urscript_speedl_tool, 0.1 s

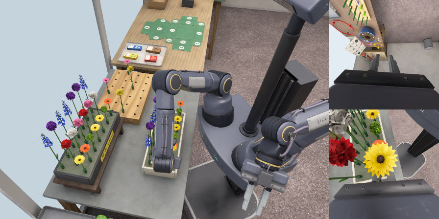R 40 1024 592, 17 80 57, 96 0 -29, 13. L 245 680 240, -28 69 -66, 92 0 -40, 26. Base. Camera 1914, 1 75 66, 100 -1 0

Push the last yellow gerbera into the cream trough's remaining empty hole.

speedl(in_tool([-0.024, -0.002, 0.024, -0.03, 0.06, -0.02]), a=5) # right
rq_move(225) # right
speedl(in_tool([0.000, 0.000, 0.000, 0.00, 0.00, 0.00]), a=5) # left
rq_move(195) # left
set_base([0.000, 0.000, 0.00])
